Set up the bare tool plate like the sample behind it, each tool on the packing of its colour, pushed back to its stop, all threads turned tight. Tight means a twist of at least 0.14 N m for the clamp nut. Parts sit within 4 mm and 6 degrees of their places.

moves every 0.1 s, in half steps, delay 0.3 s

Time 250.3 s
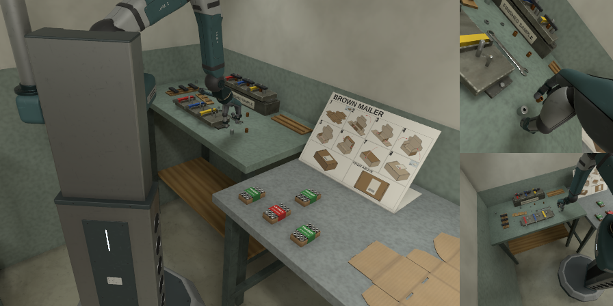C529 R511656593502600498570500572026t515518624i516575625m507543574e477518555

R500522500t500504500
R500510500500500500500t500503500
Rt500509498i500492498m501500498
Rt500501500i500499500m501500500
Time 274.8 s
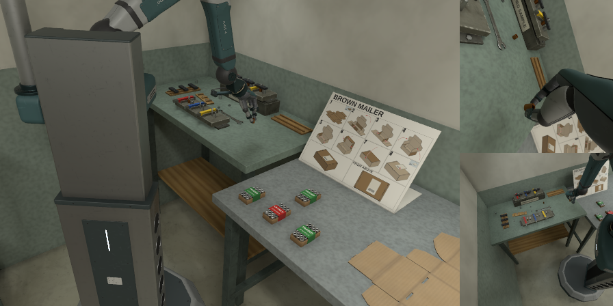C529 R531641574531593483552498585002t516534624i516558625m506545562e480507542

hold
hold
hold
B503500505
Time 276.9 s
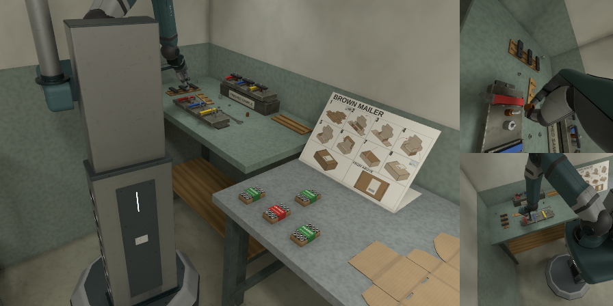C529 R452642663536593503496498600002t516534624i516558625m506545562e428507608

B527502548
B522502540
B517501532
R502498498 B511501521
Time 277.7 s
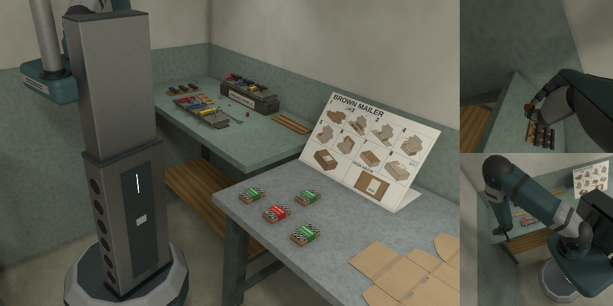C529 R396642686533593513466499594002t516534624i516558625m506545562e390507627

R498502504 B539499453
B550498440
B557497432
B562496426
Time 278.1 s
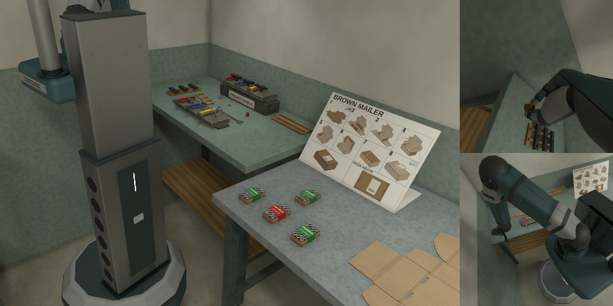C529 R397641689533593513469498595002t516534624i516558625m506545562e388507631

B563496425
R502500500 B562495427
B558496431
B550496442
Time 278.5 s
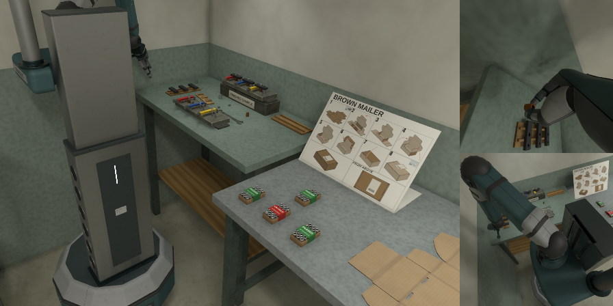C529 R405641703535593506487498599002t516534624i516558625m506545562e386507647

B540497455
B528498468
R500500498 B514499485
R498498498
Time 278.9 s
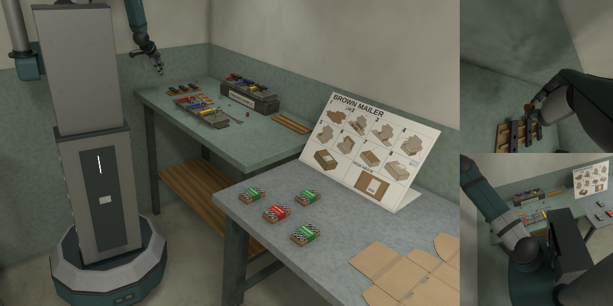C529 R418642716536593499506499600002t516534624i516558625m506545562e388507664

hold
Rt500510497
hold
hold
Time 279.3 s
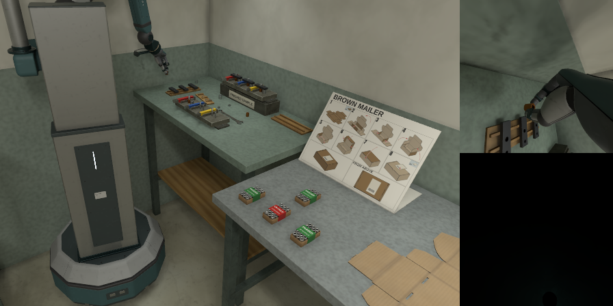C529 R423642719536593497513499599002t516534624i516558625m506545562e390507669

hold
R500498498 B500500500
R500488500
R502476496
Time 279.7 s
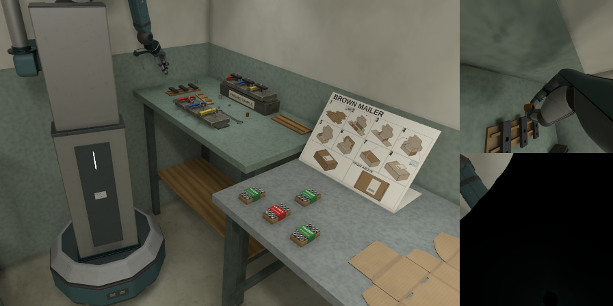C529 R422641719536593497512499599002t516534624i516558625m506545562e390507669

R515474477500506500500
R531478452500512500500
R546490431500518500500
R555502415500522500500
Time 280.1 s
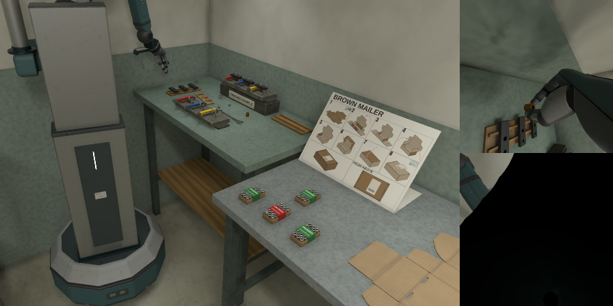C529 R422639719536593497513498599002t516534624i516558625m506545562e389505668

R560508410500524498500
R562510408500524498500
R562512408500524498500
R564510408500526498500
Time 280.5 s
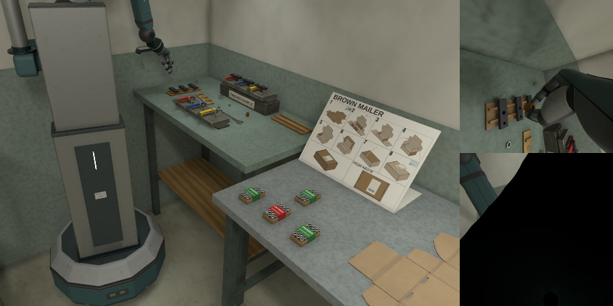C529 R431637705535593493524498597002t516534624i516558625m506545562e394502661

R562510406498526500500
R562510406498526500500
R564510406500526498500
R564510406500526498500
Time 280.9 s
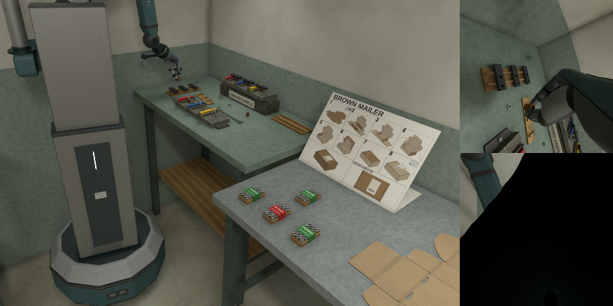C529 R443639686534593487542497591002t516534624i516558625m506545562e403503653

R562510406498526498500
R560508408498526500500
R556508413500524500500
R551508421500520498500
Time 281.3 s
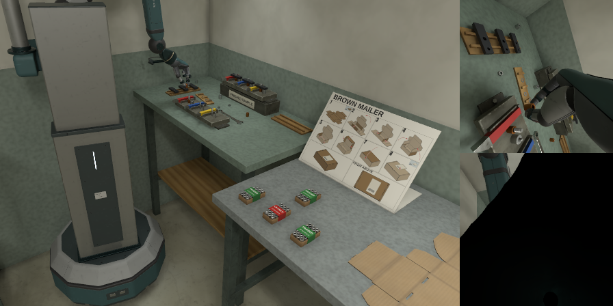C529 R456641667531593481558497581002t516534624i516558625m506545562e412505643

R542506435498516498500
R533504448498512498500
R522504463500510500500
R516502475500506500500
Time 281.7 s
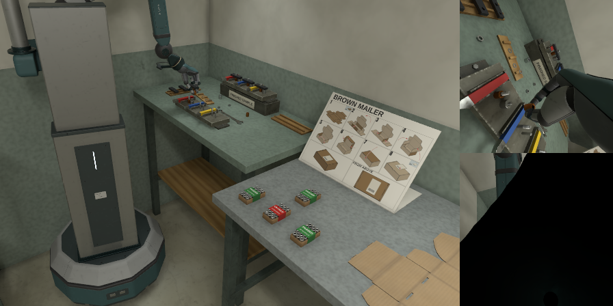C529 R468643649528593476571497570002t516534624i516558625m506545562e418507633

R509500487
hold
hold
R498500500500500500500
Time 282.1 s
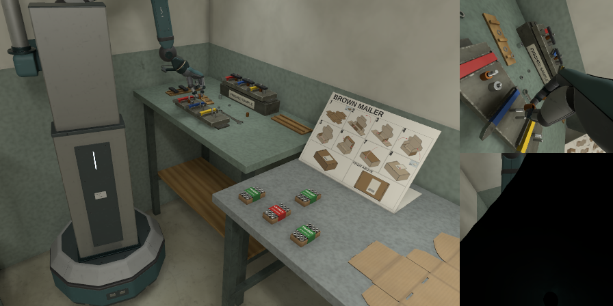C529 R473644641526593474576497565002t516534624i516558625m506545562e421508628

hold
R500500500
R500504500502502498500
R500512498504504496500
R502524498504502496500
R502538500
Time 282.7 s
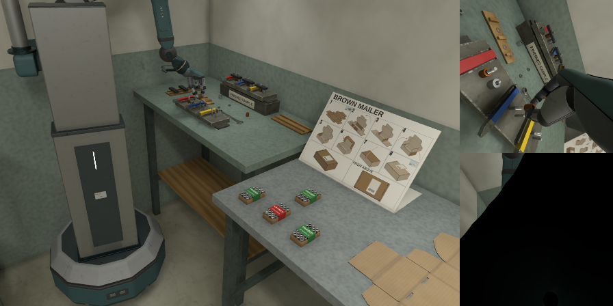C529 R473644640526593473576497565002t516534624i516558625m506545562e421509628

R500540500500500498500
R500536500
R498528500
R500518500
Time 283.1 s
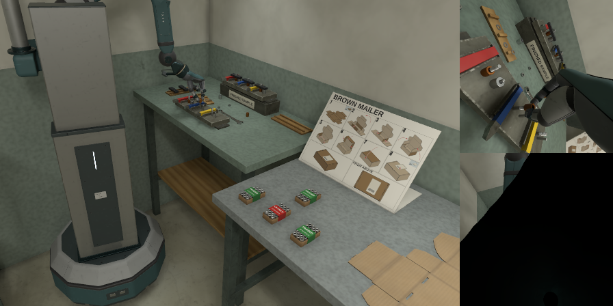C529 R474649640528593475577494563002t516534624i516559625m506545562e424514628

R500510500
hold
hold
hold
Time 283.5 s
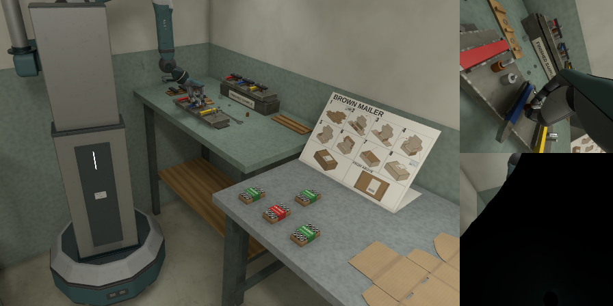C529 R474655640528593475577494563002t516535624i516559625m506545562e427519629

Rt500505498i501495498
Rt499500500i500499500
Rt500498500i500502500
Rt500496500i499504500
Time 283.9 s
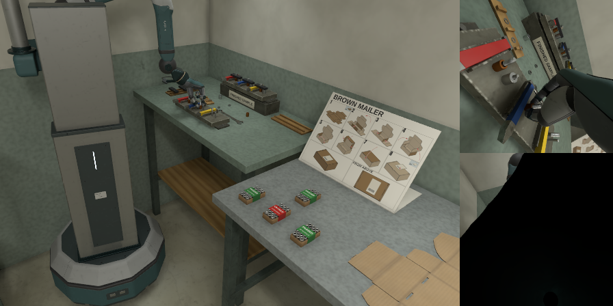C529 R474656640528593475577494563002t516535624i516559625m506545562e427520629

Rt500489500i499511500m500500502
Rt500482500i500520500m500497504
Ri500516500m500500506
Rt500491500i500509500m500500506
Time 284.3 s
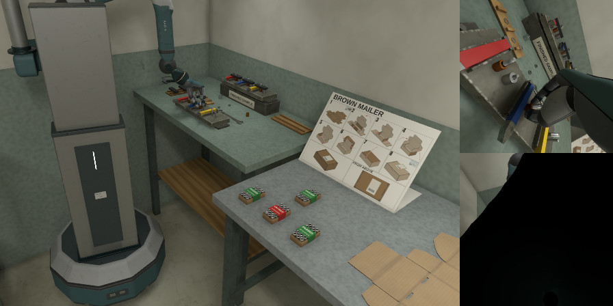C529 R474656640528593475577494563006t515532624i516561625m506545562e427520629

Rm500500506
Rm500500505
Rm500500504
hold
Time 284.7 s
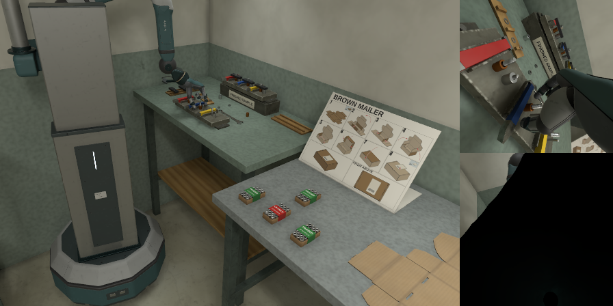C529 R474656640528593475577494563031t515516624i515579625m506544568e427520629

hold
hold
R500494500
R500484500
R498470508
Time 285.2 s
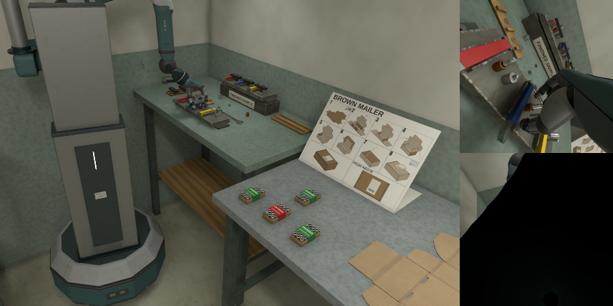C529 R474656640528593475577494563032t515515624i515579626m506544574e427520629

R497456520502498502500
R495458542504494502500
R491474572506492504500
R490492594508490506500
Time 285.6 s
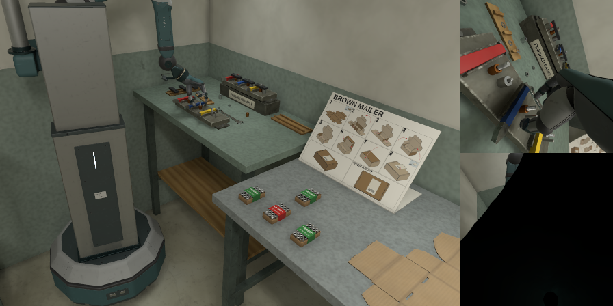C529 R473651641528593475577494563032t515515624i515579626m506544574e426517629

R488500601508488506500
R486504601508488506500
R485504603507490508500
R487504605507490508500
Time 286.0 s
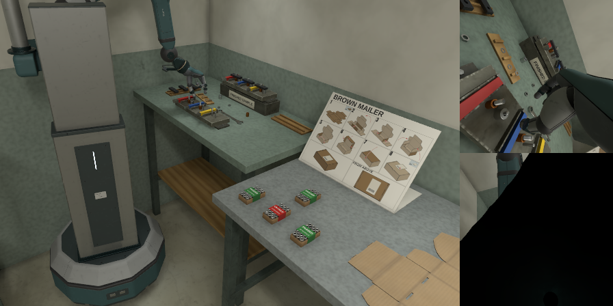C529 R472647656526595481573494568032t515515624i515579626m506544574e421512635

R487504605507490508500
R485504605505490508500
R485504603505492508500
R485506603505492508500
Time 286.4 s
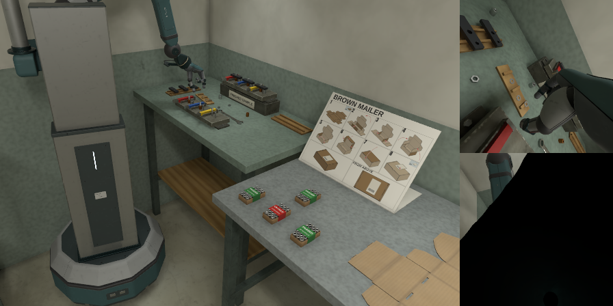C529 R469648678522597487568494573032t515515624i515579626m506544574e417513646

R487504605506494506500
R487504603505494508500
R485504603505496508500
R485504603505496508500
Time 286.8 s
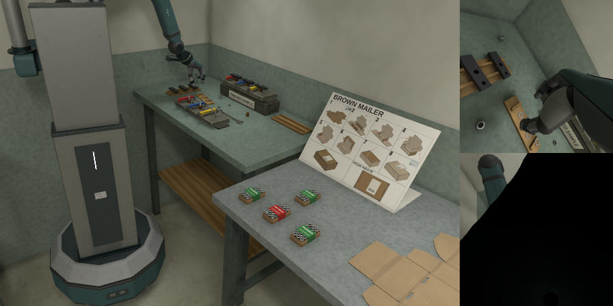C529 R466649700516598492564496577032t515515624i515579626m506544574e413517655

R487504603505496508500
R487504603505496508500
R486504601503498508500
R486504595503498508500
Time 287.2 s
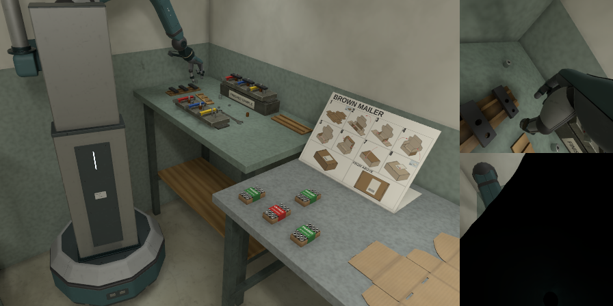C529 R464650722510599496561497579032t515515624i515579626m506544574e409523664

R489506585504498506500
R490508569504498504500
R492512556504500504500
R496516538
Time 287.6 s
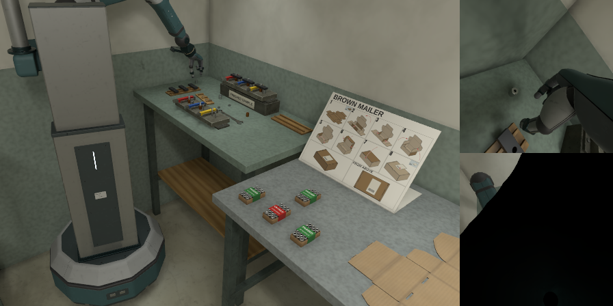C529 R461651743504600498560499580032t515515624i515579626m506544574e406533672

R497518518
R498514506
R498506500500500500500
R500500500
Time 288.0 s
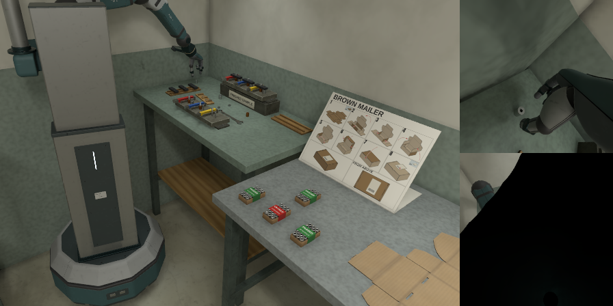C529 R460654753501600499560500580032t515515624i515579626m506544574e404542676

hold
hold
R500510500t500511500i500488500
R498520500t500504500i500496500
R498530500t500503500i500496500
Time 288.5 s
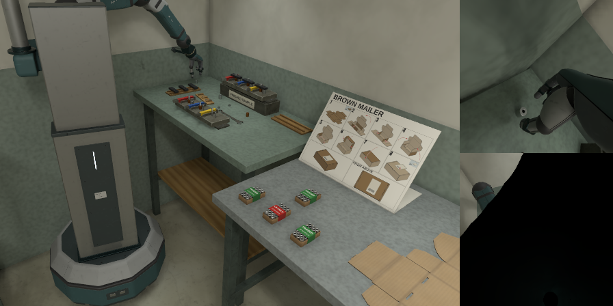C529 R460655753501600499560500580032t515515624i515579626m506544574e404544676

R500534500t500503500i500495499
R500528500t500503500i500494500
R500518500t500504500
R500510500t500504500
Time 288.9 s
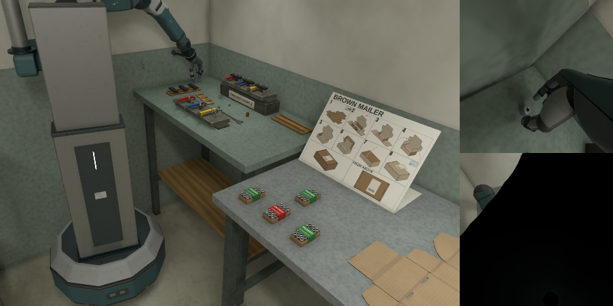C529 R460660753501600499560500580024t515520624i515573626m507544574e404547677

Rt500504500i501495499
Rt500502500i500499500
Ri500501500
Rt500504500i500496500
